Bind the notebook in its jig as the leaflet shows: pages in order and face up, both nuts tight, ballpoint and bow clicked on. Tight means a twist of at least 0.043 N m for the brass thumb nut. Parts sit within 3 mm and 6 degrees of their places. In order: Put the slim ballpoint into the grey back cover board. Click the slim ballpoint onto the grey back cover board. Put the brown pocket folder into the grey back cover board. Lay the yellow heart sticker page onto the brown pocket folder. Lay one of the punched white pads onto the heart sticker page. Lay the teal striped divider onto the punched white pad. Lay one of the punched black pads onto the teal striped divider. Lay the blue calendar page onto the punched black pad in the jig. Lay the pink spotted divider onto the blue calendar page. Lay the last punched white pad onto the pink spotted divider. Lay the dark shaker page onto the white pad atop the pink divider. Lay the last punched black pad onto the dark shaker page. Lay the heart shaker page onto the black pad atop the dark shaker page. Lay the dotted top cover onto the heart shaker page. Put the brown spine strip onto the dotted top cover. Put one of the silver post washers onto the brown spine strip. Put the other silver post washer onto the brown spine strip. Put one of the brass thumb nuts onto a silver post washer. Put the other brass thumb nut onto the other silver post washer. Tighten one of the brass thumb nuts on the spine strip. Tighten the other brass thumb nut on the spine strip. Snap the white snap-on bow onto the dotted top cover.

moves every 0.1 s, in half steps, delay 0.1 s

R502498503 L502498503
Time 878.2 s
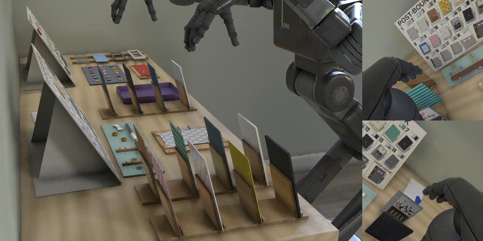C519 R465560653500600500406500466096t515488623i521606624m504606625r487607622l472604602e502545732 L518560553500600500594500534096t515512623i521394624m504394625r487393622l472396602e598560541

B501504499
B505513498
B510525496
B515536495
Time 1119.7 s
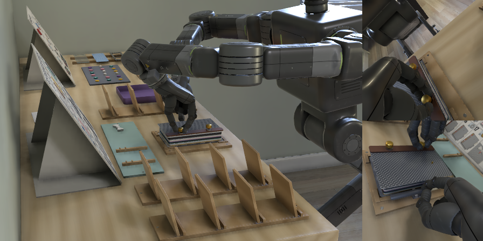C519 R504630624527595483454498411000t532578594i529610621m505540564r490537559l478538555e520577729 L499622580500600500403500478007t515466624i524443626m506444626r490457556l478459551e532567530

L503498498500476500500t500501500i500499500m500499500
L503498498500456500500i500499500m500499500e512496471
L502498499500426500500t500501499i500498499m500498499
L501498497500400500500t500502500i500497500m500497500
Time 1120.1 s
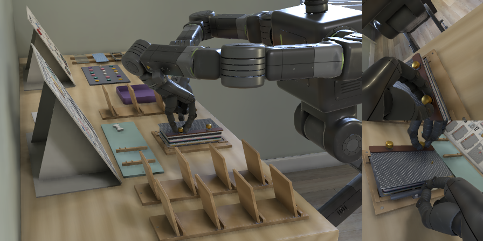C519 R504630624527595483454498411000t532578594i529610621m505540564r490537559l478538555e520577729 L499622580500600500409500458012t514468624i524442626m507442626r490457556l478459551e535566525

Ri496493503 L502498496500386500500t501505500i500493500m500493500r500501502l500501501e556498410
L503498498501382502500t501504500m500494500r500504503l501503503
L503498501501382502500t500501500i500497500r500502506l501502505e569478418
Ri497494502 L503498501503384501500t500499500m500499499r500501504
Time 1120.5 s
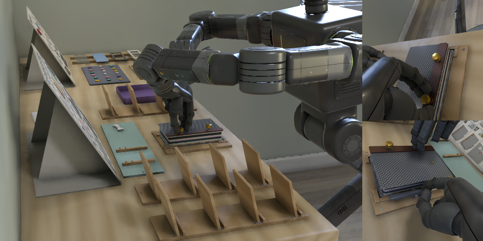C519 R505630624527595483454497411000t532578594i529610622m505540564r490537559l478538555e520577729 L499622579500600499462499407022t515472624i524435626m507435626r490460558l479461553e547565508

Ri497495501 L503496501503390501500r500500503l500500502e561454447
L503498501503398501500r500500502l500500502e550434466
L501496502501412502500r500500502
L501498502501426502500r500500502l500500502e520418506
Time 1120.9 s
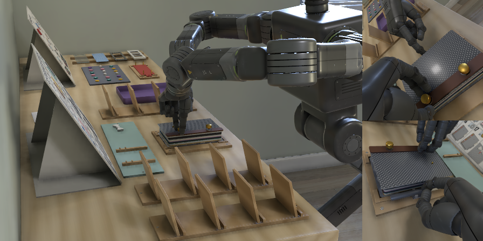C519 R505630624527595483454497411000t532578594i528610621m505540564r490537559l478538555e520577729 L499622579501600499533499405021t515471624i524435626m507435625r490460563l479461557e556553501

Ri497494502 L501496502501438502500r500500502l500500502
L503498501500442500500r500500502
L504498500500442500500r500500502e502446525
L503498501500440500500e497492507
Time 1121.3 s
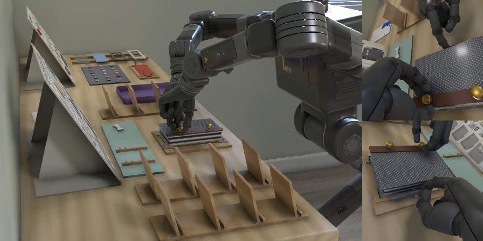C519 R505630624527595483454498411000t532578594i528610621m505540564r490537559l478538555e520577729 L499622579500600499569499427021t515471624i524435626m507435625r490460565l478461559e558539506

L503498501500438500500e492536488
L499498498501436502500e485548491
L499498498501422502500
L500496500501404502500
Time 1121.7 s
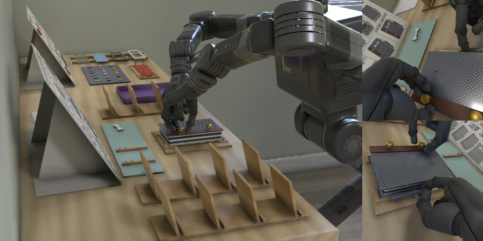C519 R505630624527595483454498411000t532578594i528610621m505540564r490537559l478538555e520577729 L499622579500600500593500462021t515471624i524435626m507435625r490460566l478461559e555546505

L501498502500392500500e439492565
L501498502500386500500
L500498500498382501500
Ri498494503 L503498501499382498500e436502597
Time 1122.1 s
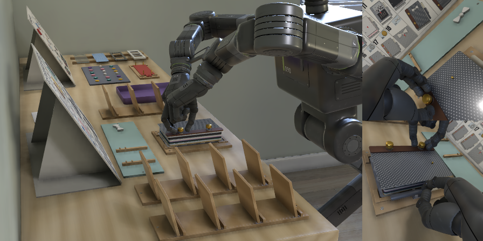C519 R505630624527595483454498411000t532578594i529610621m505540564r490537559l478538555e520577729 L499621579500600501594500533021t515471624i524435626m507435625r490460566l478461559e543545518

L503498501499394498500
L503498501499412498500
Ri497494502 L504500500499442498500
L504500500499472498500
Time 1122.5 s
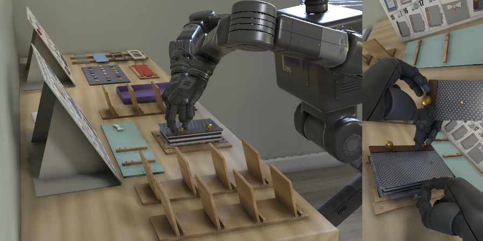C519 R504630624527595483454498411000t532578594i529610622m505540564r490537559l478538555e520577729 L499621580500600501554500584021t515471624i524435626m507435625r490460566l478461559e536547531

hold
L502498499
Ri497496501
Lt500497500i500505499m500503500
Lt500495500i500506499m500504500
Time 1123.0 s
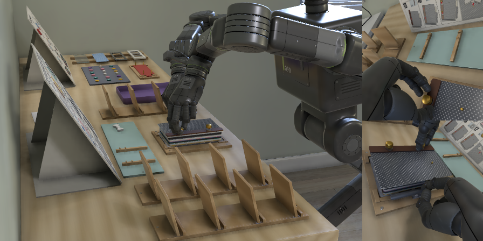C519 R504630624527595483454498411000t532578594i529610621m505540564r490537559l478538555e520577729 L499621579500600500548500588021t515471624i524436626m507435625r490460566l478461559e535547532

Ri497495502 Li500506500m500504500
Lt500496500i500504500m500504500
Lt500501500i500505500m500504500
Li500501500m500504501
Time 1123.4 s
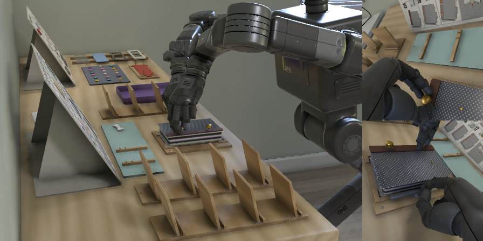C519 R505630624527595483454498411000t532578594i529610621m505540564r490537559l478538555e520577729 L499621580500600500548500588011t515467625i524442626m507440625r490460566l478461559e535547532

Lm500504501
Lm500505500
Lt500494499i499504499m500502498
Ri496494501 Lt501489497i498507498m499504497r500500498l501499498
Lt501484495i498509497m499506496r500500497
Lt501490497i499506498m499504498l501500497
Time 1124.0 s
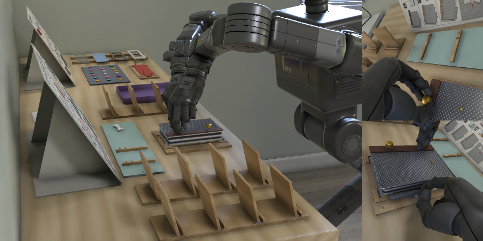C519 R505630624527595483454498411000t532578594i529610621m505540564r490537559l478538555e520577729 L499621580500600500548500588008t515466624i524444626m506444625r491460564l479460557e535547532

L503498498500506500500m500504498r500500497l500500498
Ri496493502 L502498499500526500500r500500497l500500498e509492487
L502498499500550500500l500500498
L502498499501580502500r499500497l500499498e532486446
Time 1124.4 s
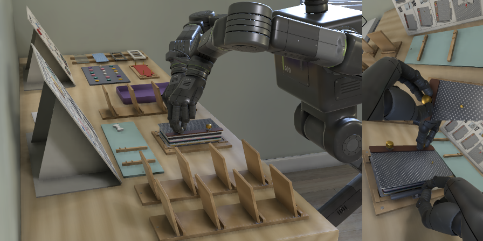C519 R505630624527595484454498411000t532578594i529610620m505540564r490537559l478538555e520577729 L499622580500600500561500579008t515466624i524444626m506444625r491460561l479460555e537546529

Ri497492503 L503498498501604502500
L503498498500616500500r500499497l500499498e561496406
L502498499500616500500t501490497i498506498l500499498
L502498499500616500500t500488496i498507497r500499498e568506414
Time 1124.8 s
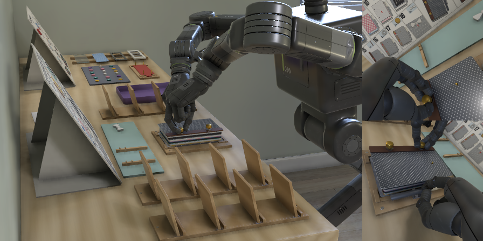C519 R505630624527595484454498411000t533578594i529610621m505540564r490537559l478538555e520577729 L499622580501600500598500518008t515466624i524444626m506444625r490459558l478459552e547545513

Ri497493503 L503498498501614502500t500487496i498508497m500505498r500499499l500499499
L503498498503598501500e552490455
L503498498502580499500i498509497r500499499
L502498499502570499500m499506497r499499499
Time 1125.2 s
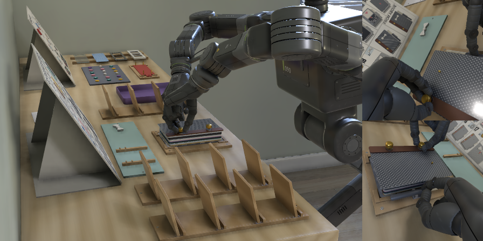C519 R505630624527595483454498411000t532578594i529609622m505540564r490537559l478538555e520577729 L499622580500600499588499452007t515465624i524443626m507443625r490458557l478458551e557544504

Ri497494502 L502498499502566499500e510498494
L501498497503564501500e505512492
L499498498500562500500
L499498498500562500500
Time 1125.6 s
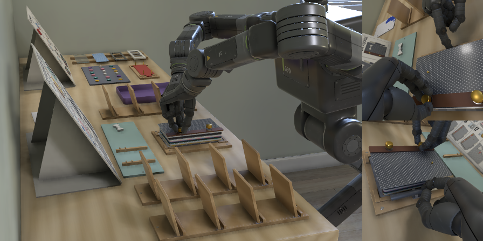C519 R505630624527595483454497411000t532578594i529610622m505540564r490537559l478538555e520577729 L499622580500600499559500419007t515465624i524443626m506443625r490458556l478458551e558546502

L502498499502570499500
L502498499502578499500e477572501
L502498499502588499500
L500498500499600498500e448548541
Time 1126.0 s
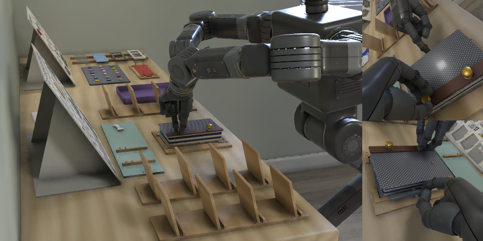C519 R505630624527595483454498411000t532578594i529610622m505540564r490537559l478538555e520577729 L499622579499600500512500401007t515465624i524443626m506443625r490458556l478458551e553560502

L502498499501610497500
L502496499501618497500e431528575
L502496499501620497500
L502496499499618498500e436506593
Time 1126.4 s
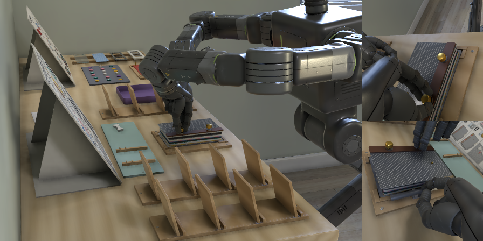C519 R504630624527595483454497411000t532578594i529610622m505540564r490537559l478538555e520577729 L499622579499600500440500420007t514465624i524443626m506443625r490458556l478458551e541566515

L503498501499612498500
L502496499499594498500t501489497m500505499r500499499e460494578
L502496499499572498500t501493498i498507497m501503499
L502496499498540501500
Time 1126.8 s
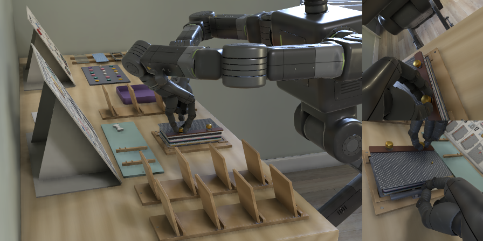C519 R504630624527595483454497411000t532578594i529610622m505540564r490537559l478538555e520577729 L499621579500600500404500472008t514466624i524444625m506443626r490457556l478458551e533566529

Ri497494501 Lm500504498
Lm500503499
hold
Ri497493502 Li499506498
Ri497494502 L502498499500496500500t501496499i500503499m500502499
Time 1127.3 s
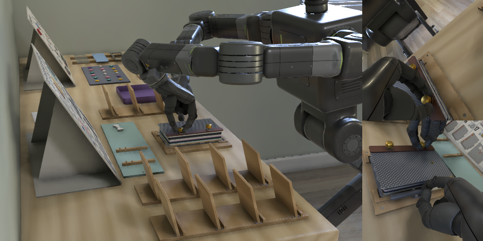C519 R505630624527595484454498411000t532578594i529610621m505540564r490537559l478538555e520577729 L499622580500600500402500478008t514466624i523444625m507442626r490457556l478458551e532566531

Ri497494503 L502498499500492500500t500501500i499500500m499500500
L503498498500480500500i500499500m500499500
Ri497492503 L503498498500464500500t500502500i500498500m500498500
Ri497493502 L502500499500436500500t500502500i500498500m500497500e524500452
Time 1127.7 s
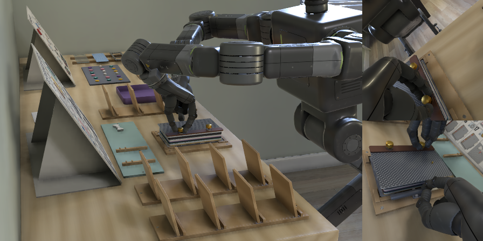C519 R505630624527595483454498411000t532578594i529610621m505540564r490537559l478538555e520577729 L499621580500600500405500470011t514468624i524442626m506442626r490457556l478458551e533566528

L502500499501408502500t500504500i500496500m500496500
L502498499501390502500t501503500i500494500m500495500r500502504l501502503e552496414
L502496499503382501500t501501500l500501503
L503496498503380501500r500502507l500501504e568478416
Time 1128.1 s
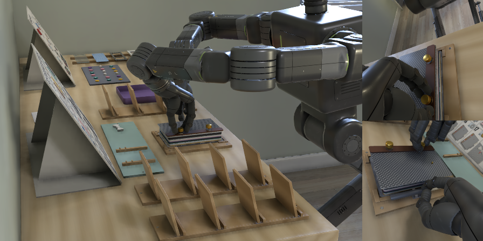C519 R504630624527595483454498411000t533578594i529610621m505540564r490537559l478538555e520577729 L499622579500600499440499420020t514472624i524437625m506436626r490458558l478459553e542566513

L503498498503380501500l500501502
Ri497494503 L502496499503388501500r500500504l500500502
L501498502503396501500r500500502l500500502e550444463
L501498502501408502500r500500502e536420486
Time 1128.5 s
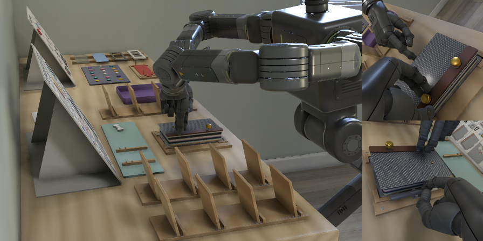C519 R505630624527595483454498411000t532578594i529610622m505540564r490537559l478538555e520577729 L499622579500600499513499401021t515471624i524435626m506435626r490460564l478460556e554558502

Ri498495502 L503498501501424502500r500500502l500500502
L503496501501438502500l501500501e513418520
L503498501500444500500l501500501
L503498501500446500500e503426534
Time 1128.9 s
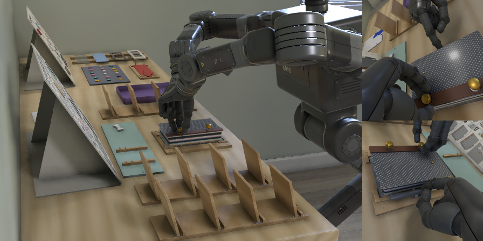C519 R504630624527595483454497411000t532578594i529610622m505540564r490537559l478538555e520577729 L499622579500600500559500419021t515471624i524435626m506435626r490460566l478460558e557542504

Ri497495501 L504498500502444499500l500501501e501468516
L503498501502442499500e495516496
Ri497495501 L502498499500438500500e490544485
Ri497494502 L499498498499436503500
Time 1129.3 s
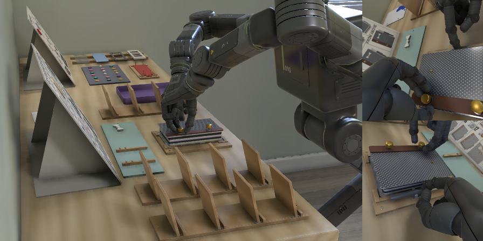C519 R505630624527595483454498411000t532578594i529610621m505540564r490537559l478538555e520577729 L499622579501600500584499446021t515471624i524435626m506435626r490460566l478461559e557541505

L500496500499420503500
L501496502500402500500
L501498502500388500500
L500498500500384500500e434490587
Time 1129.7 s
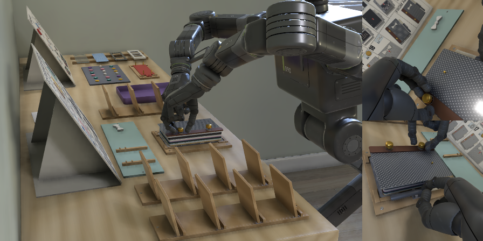C519 R505630624527595483454498411000t532578594i529610621m505540564r490537559l478538555e520577729 L499622579500600500600500500021t515471624i524435626m506435626r490460566l478461559e549544512

L500500500500382500500
L503498501498384501500
L504500500499398498500e452512581
L503498501499420498500
